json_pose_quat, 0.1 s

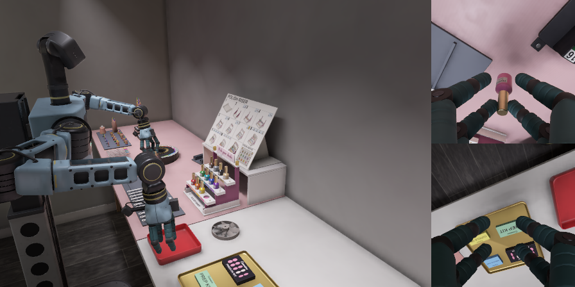R 265 -504 940, 12 -4 -99, 34 94 0, 28, tips 19 -22 131, 19 22 131, -19 22 131, -19 -22 131. L 425 337 880, 16 -20 -97, 78 62 0, 26, tips 18 21 131, 19 -21 131, -19 -13 132, -19 12 131. Base. Camera 108 -1176 1458, 39 86 -33, 91 -42 -1
{"right": {"position": [0.265, -0.504, 0.940], "rotation": [0.061, 0.171, 0.983, -0.011], "gripper": 0.028, "thumb": [0.019, -0.022, 0.131], "index": [0.019, 0.022, 0.131], "middle": [-0.019, 0.022, 0.131], "ring": [-0.019, -0.022, 0.131]}, "left": {"position": [0.425, 0.337, 0.880], "rotation": [0.115, 0.430, 0.894, -0.057], "gripper": 0.026, "thumb": [0.018, 0.021, 0.131], "index": [0.019, -0.021, 0.131], "middle": [-0.019, -0.013, 0.132], "ring": [-0.019, 0.012, 0.131]}, "base": [0.000, 0.000, 0.000]}

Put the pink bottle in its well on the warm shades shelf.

{"right": {"middle": [-0.019, 0.022, 0.132], "ring": [-0.019, -0.021, 0.132]}, "left": {"position": [0.431, 0.321, 0.886], "rotation": [0.118, 0.422, 0.897, -0.056], "index": [0.019, -0.022, 0.131], "middle": [-0.019, -0.007, 0.130], "ring": [-0.019, 0.006, 0.129]}}
